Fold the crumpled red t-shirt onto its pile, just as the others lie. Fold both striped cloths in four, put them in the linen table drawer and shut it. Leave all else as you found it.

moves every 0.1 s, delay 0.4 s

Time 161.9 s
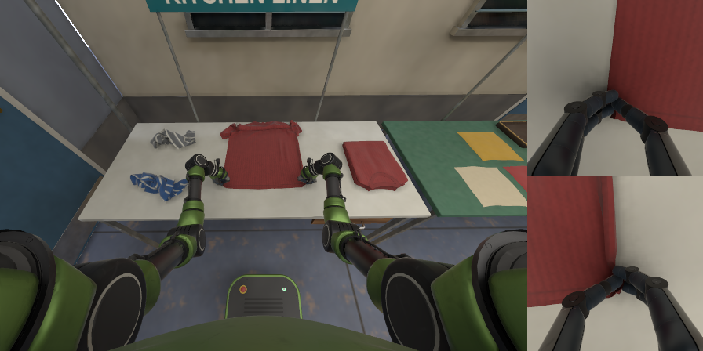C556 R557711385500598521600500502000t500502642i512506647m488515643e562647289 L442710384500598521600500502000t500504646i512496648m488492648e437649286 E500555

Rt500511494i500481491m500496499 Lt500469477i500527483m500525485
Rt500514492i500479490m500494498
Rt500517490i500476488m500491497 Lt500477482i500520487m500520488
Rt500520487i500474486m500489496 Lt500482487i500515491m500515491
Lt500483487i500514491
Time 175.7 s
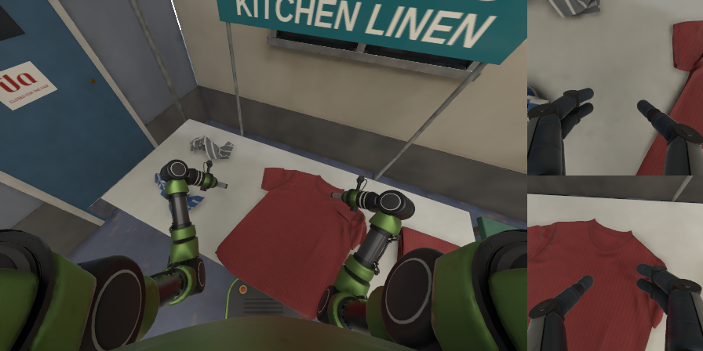C556 R585667336512587548597500475060t500461646i512538647m488538646e553660241 L444677359510591541597500475061t500540645i512462646m488462647e440658262 E500555

hold
hold
hold
R497500503499499500500 L498498498
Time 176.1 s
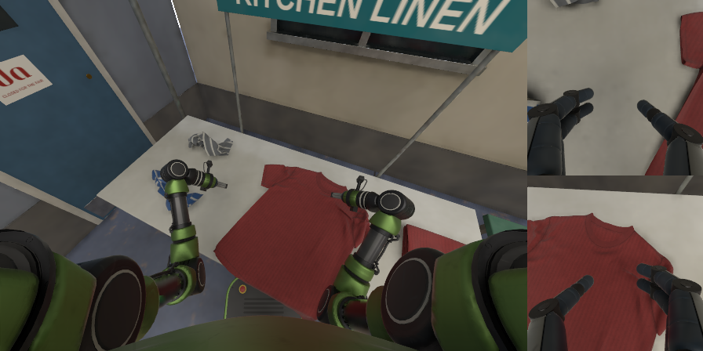C556 R585667336512587548597500475060t500461646i512538647m488538646e553660241 L444677359510591541597500475061t500540645i512462646m488462647e440658262 E500555

R493500509499497500500 L497495496501499500500
R487500519497493500500 L494490493502498499500
R481500528496490500500 L491486490504496499500
R476501538495487499500 L488481486505495498500
R471502545494485499500 L487477484506494498500
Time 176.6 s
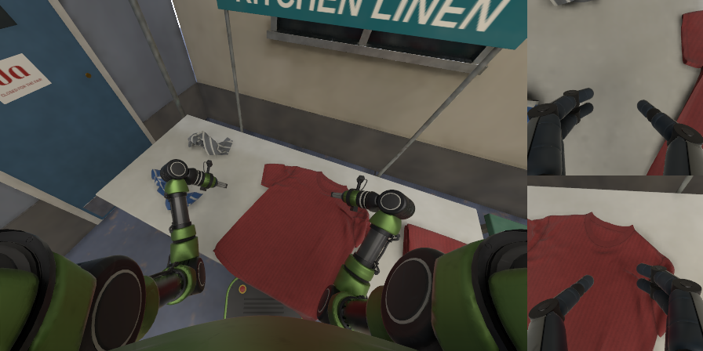C556 R584667336512587548597500476060t500461646i512538647m488538646e553660241 L444677359510591541597500475061t500540645i512462646m488462647e440658262 E500555

R468503549493484499500 L485475483506494499500
R467504551493483500500 L485475483506494499500
R466506551493482500500 L485475483506494499500
R466508551493482500500 L485475483506494499500
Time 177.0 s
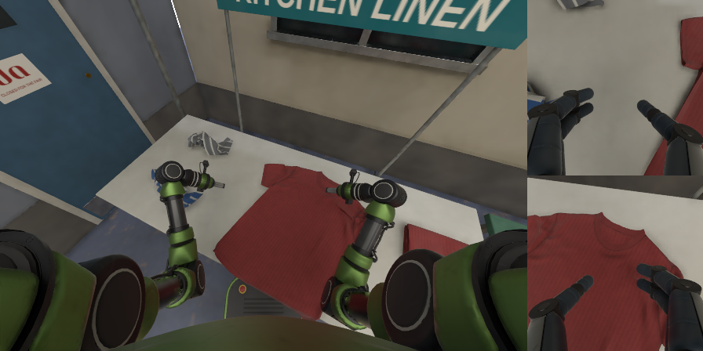C556 R579667344508589546599499484060t500461646i512538647m488538646e557659248 L442673356510589544598500479061t500540645i512462646m488462647e440658259 E500555

R466510550493482499500 L485475483506495499500
R467512550493482499500 L485474483506495499500
R467515549493482499500 L485475483506495500500
R468517549494482499500 L485475483506495500500
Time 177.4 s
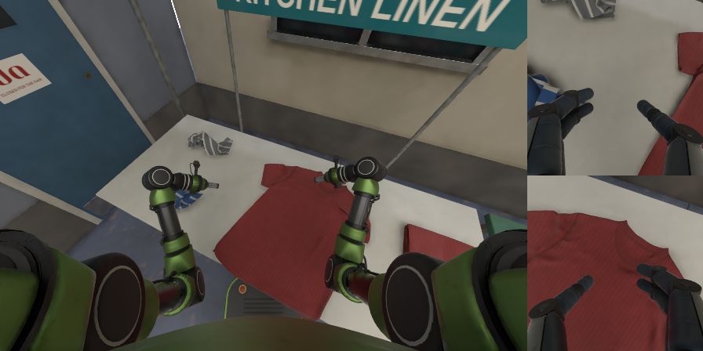C556 R569669360502592539600497503060t500461646i512538647m488538646e562657265 L437665351508586551599499485061t500540645i512462646m488462647e440659254 E500555

R468518549494482499500 L485476483506495500500
R468519548494483499500 L485476484505495500500
R470518544494484500500 L487478485505495500500
R474517538495486500500 L489480487504496500500
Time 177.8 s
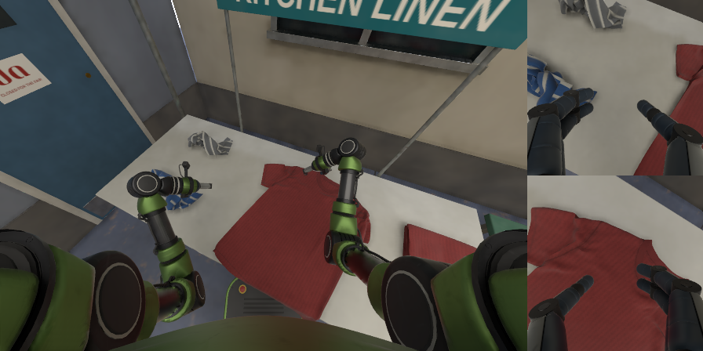C556 R559673376496595531597497523060t500461646i512538647m488538646e562650283 L432657346506582557600499491061t500540645i512462646m488462647e441659251 E500555

R480513529496489500500 L491485489503497500500
R486509520498492499500 L494489492502498500500
R492505511 L496493495
hold
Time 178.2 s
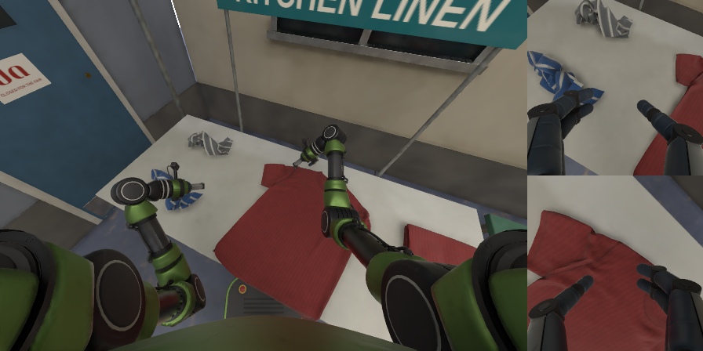C556 R549680391491597523591499541060t500461646i512538647m488538646e561640301 L427649341503579562600500496061t500540645i512462646m488462647e441659248 E500555

R499500501500499500500
hold
hold
hold
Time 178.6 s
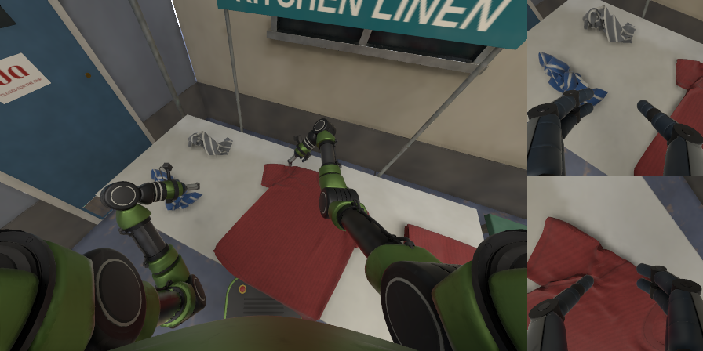C556 R543684399490598518587500550060t500461646i512538647m488538646e559630311 L425646339501577564600500499061t500540645i512462646m488462647e441659248 E500555

R500503500
R500507501
R500516504
R499523506
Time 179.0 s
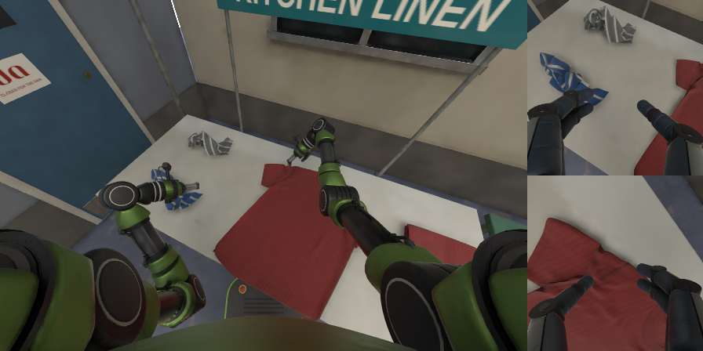C556 R543684399490598518586500551060t500461646i512538647m488538646e559629312 L425645339501577564600500499061t500540645i512462646m488462647e441659248 E500555

R499528508
R499530508
R500528506
R500524503
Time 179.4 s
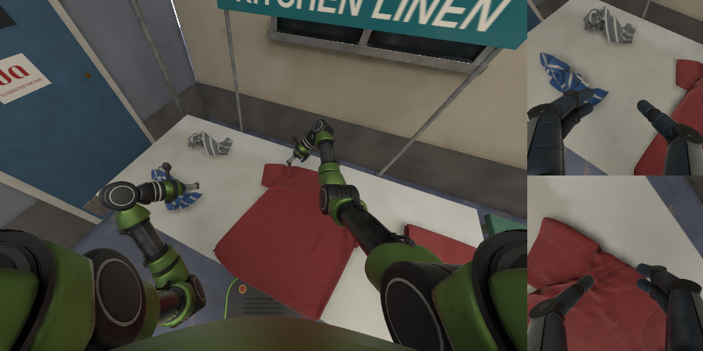C556 R543687400490598517586500551060t500461646i512538647m488538646e559628313 L425645339501577564600500499061t500540645i512462646m488462647e441659248 E500555

R500519500
R500514499
R500510498
R501505499
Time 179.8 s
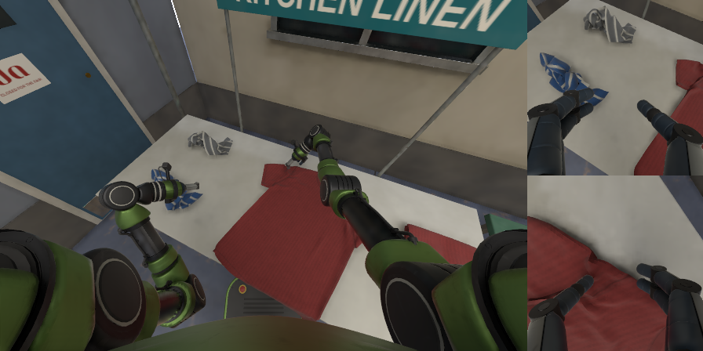C556 R542697403490598517586500551060t500461646i512538647m488538646e559622317 L425645339501577564600500499061t500540645i512462646m488462647e441659248 E500555

R500505498
hold
hold
Rm500503502
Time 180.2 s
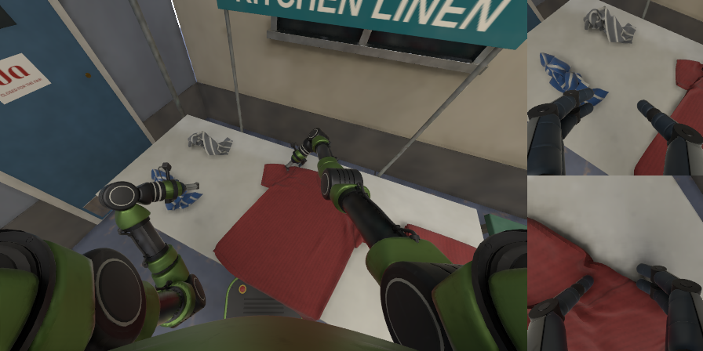C556 R543701404490598518586500551060t500461646i512538647m488537646e559618321 L425645339501577564600500499061t500540645i512462646m488462647e441659248 E500555

hold
hold
Rt500505500i500495500m500496502
Rm500496501
Rt500505500i500495500m500496501
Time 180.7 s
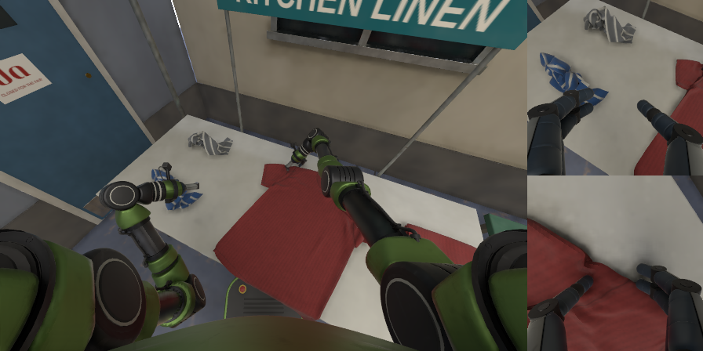C555 R543701405491598518586499551060t500460646i512538647m488536645e559616323 L425645339501577564600500499061t500540645i512462646m488462647e441659249 E500555

Rt500505500i500495500m500496501
Rt500505500i500495500
Rt500505500i500494500m500496501
R499504496t500506500i500494500
Rt500506500i500494500
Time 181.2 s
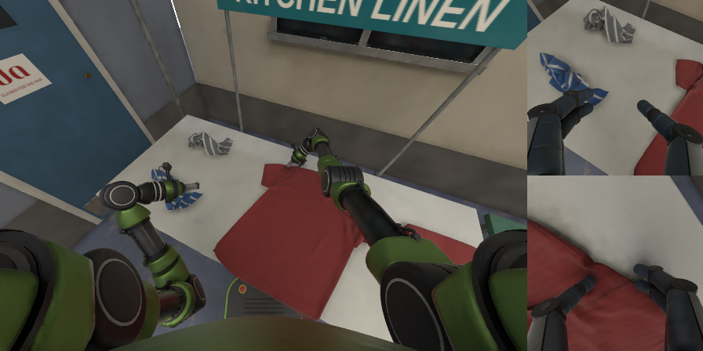C555 R543701405491598518586499550053t500464646i512533647m488535646e559616323 L425645339501577564600500499061t500540645i512462646m488462647e441659249 E500555

Rt500506500i500494500m500500501
Rt500506500i500494500
Rt500506500i500494500
Rt500506500i500494500m500500501
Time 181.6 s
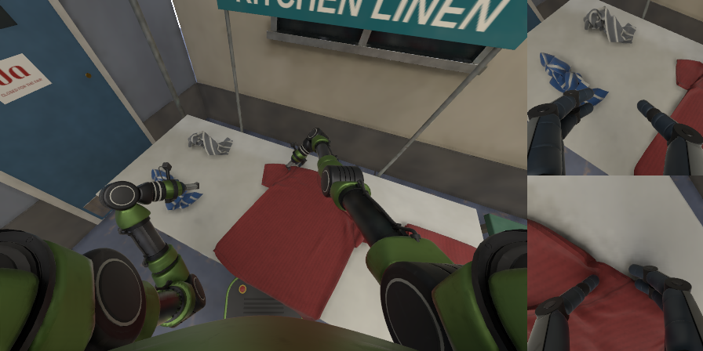C555 R543701405491598518586499551044t500470646i512526647m488535646e559616323 L425645339501577564600500499061t500540645i512462646m488462647e441659249 E500555

Rt500506500i500494500m500500501
Rt500506500i500494500
Rt500506500i500494500
Rt500506500i500494500m500500501
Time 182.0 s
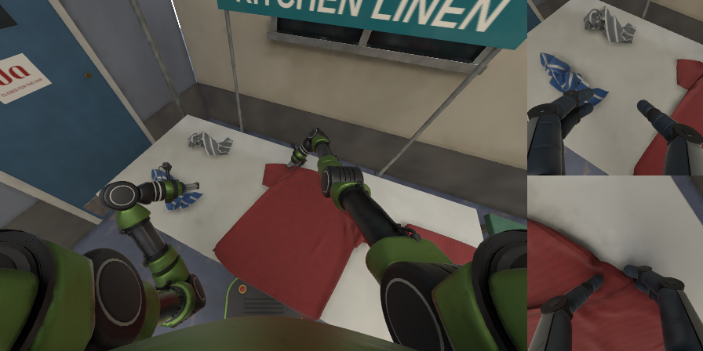C555 R543701405491598518586499551035t500476646i512519647m488536646e559616323 L425645339501577564600500499061t500540645i512462646m488462647e441659249 E500555

Rt500507500i500494500
Rt500507500i500494500
Rt500507499i500494499
Rt500507499i500494499
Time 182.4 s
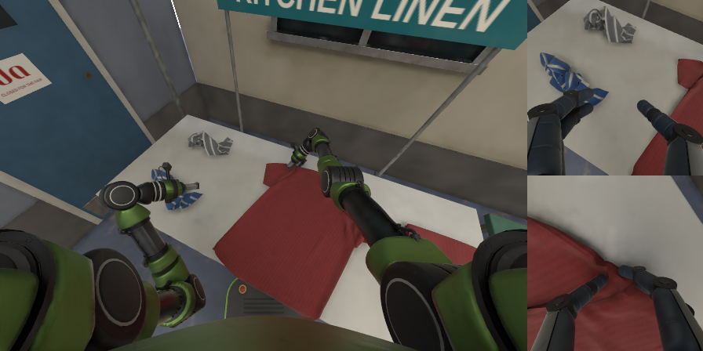C555 R543701405491598518586499551026t500481646i512512647m488536646e559616323 L425645339501577564600500499061t500540645i512462646m488462647e441659249 E500555

Rt500506500i500494500
Rt500506500i500495500
Rt500502499i500498499
Rt500514493i500488494m500489499
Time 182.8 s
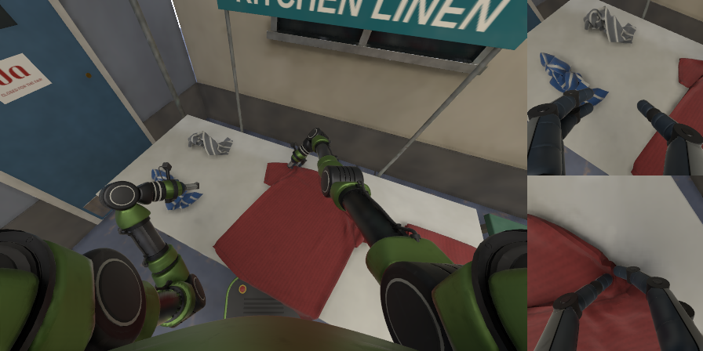C555 R543701405491598518586499551015t500489646i512506647m488536646e559616323 L425645339501577564600500499061t500540645i512462646m488462647e441659249 E500555

Rt500525485i500479488m500478496
Rt500532478i500472483m500471493
Rt500528480m500476494
Rt500521486i500474485 L500499498
Rt500521486
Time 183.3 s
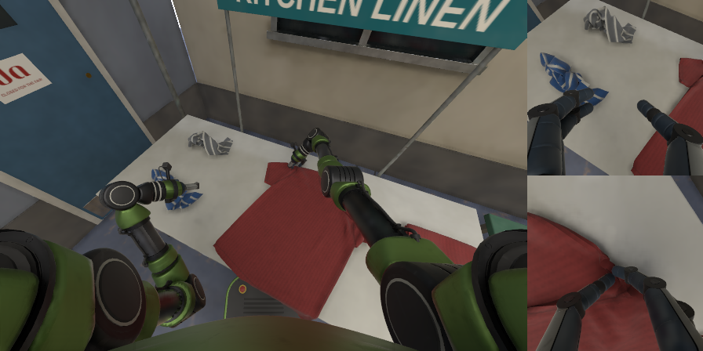C555 R543701405491598518586499551011t500492646i512504648m488536646e559616323 L425645339501577564600500499061t500540645i512462646m488462647e441659249 E500555

hold
Rm500489497
Rt500522485
hold
